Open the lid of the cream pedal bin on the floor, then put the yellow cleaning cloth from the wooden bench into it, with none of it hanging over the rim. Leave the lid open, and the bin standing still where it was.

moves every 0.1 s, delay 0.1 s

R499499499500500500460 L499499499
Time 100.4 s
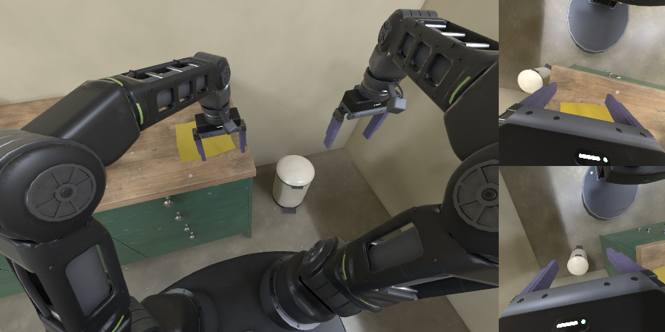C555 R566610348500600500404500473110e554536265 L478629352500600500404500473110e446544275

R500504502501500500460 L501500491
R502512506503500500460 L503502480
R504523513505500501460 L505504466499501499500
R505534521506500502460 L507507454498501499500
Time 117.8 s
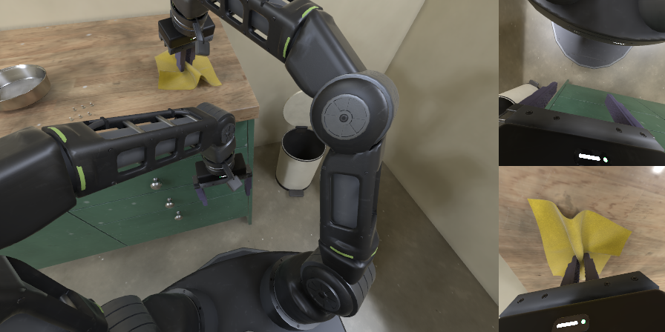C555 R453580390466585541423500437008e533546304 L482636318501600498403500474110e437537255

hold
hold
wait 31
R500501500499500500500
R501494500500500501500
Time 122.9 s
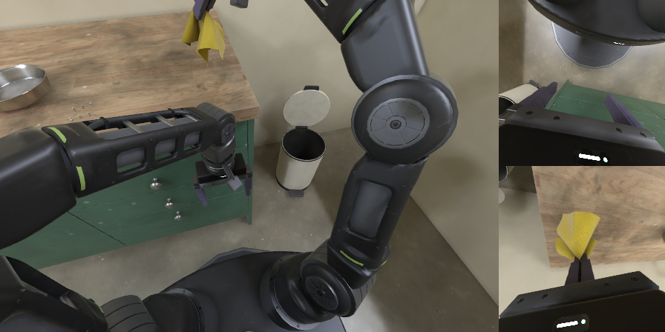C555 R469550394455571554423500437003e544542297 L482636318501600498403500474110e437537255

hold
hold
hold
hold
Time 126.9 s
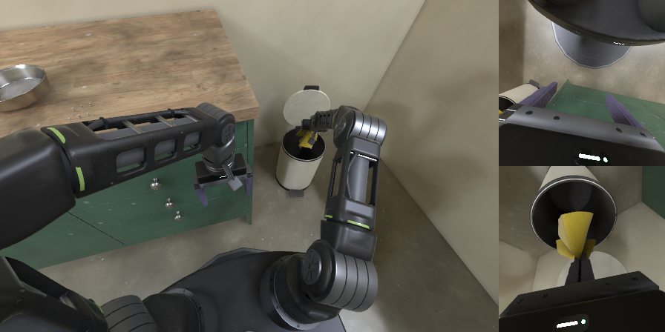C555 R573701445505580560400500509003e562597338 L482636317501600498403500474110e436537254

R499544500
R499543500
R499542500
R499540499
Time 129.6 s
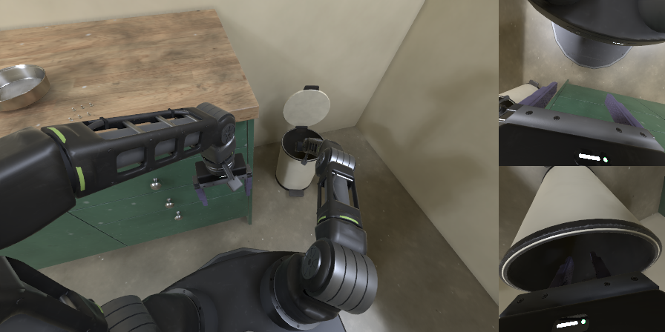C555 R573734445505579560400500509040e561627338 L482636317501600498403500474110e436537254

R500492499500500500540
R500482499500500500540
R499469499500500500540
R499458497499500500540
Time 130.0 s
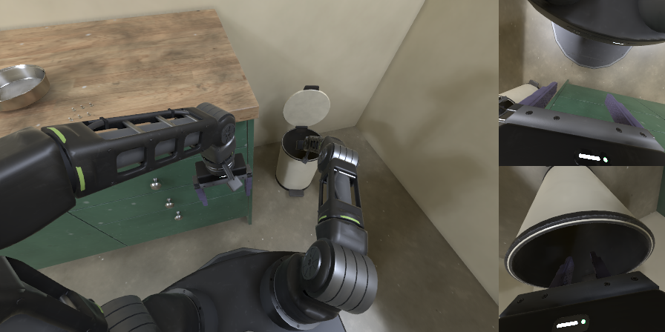C555 R573727445505579560400500509048e561618339 L482636317501600497403500474110e436537254

R499451493497500500540
R499449490495500500540
R498450485494500500540
R498451481492500501535
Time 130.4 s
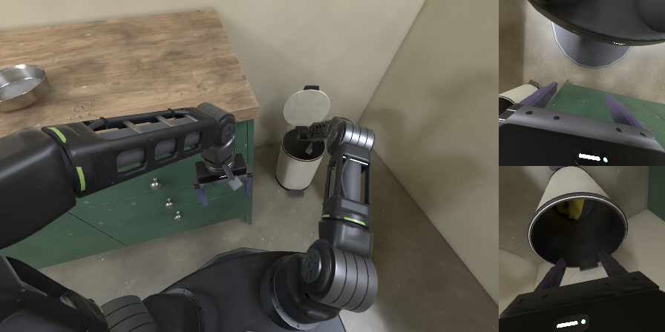C555 R573708442505582557400500509080e562601339 L482636317501600497403500474110e436537254

R497455477490500501500e505460486
R497460475489500501500e505467486
R498471478490500501500e502477489
R497482484492499501500
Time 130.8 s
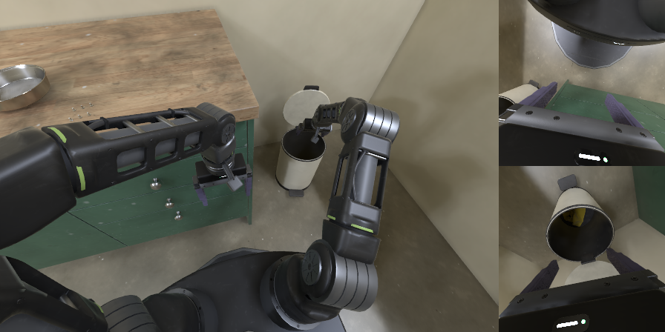C555 R572689431504590544400500509110e563580332 L482636317501600497403500474110e436537255

R498491491
hold
hold
R500498499
hold
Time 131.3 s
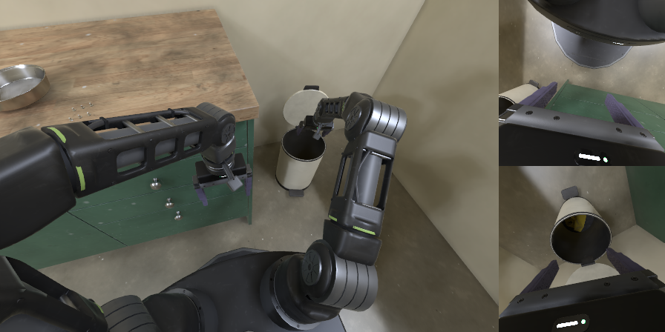C555 R572687429504591541400500508110e563578331 L482636317501600497403500474110e436537254

hold
hold
hold
hold
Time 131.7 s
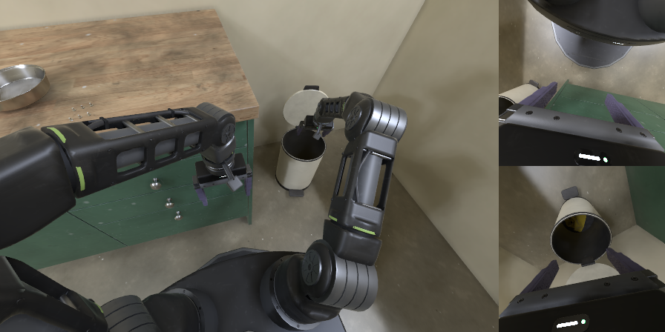C555 R572687429503591540400500508110e563578330 L482636317501600498403500474110e436537254

hold
hold
hold
hold
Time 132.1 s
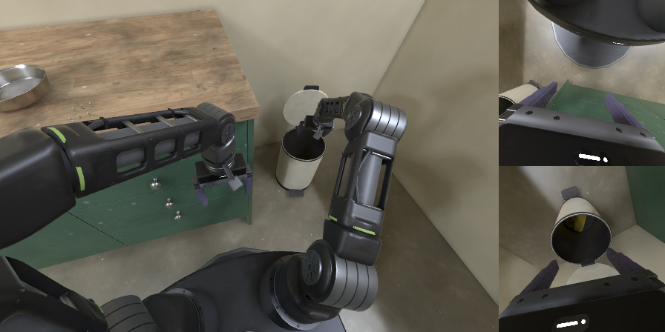C555 R572687429504591540400500508110e563578331 L482636317501600498403500474110e436537254

done
